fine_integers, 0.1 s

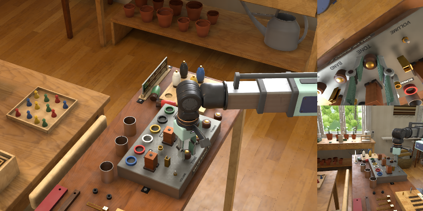R 568 300 75, 0 0 -100, 50 87 0, 28. Base. Camera 132 1300 1204, 36 -67 -65, -89 -46 -1
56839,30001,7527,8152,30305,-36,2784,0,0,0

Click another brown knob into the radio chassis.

56838,30001,6425,8151,30307,-36,35,0,0,0
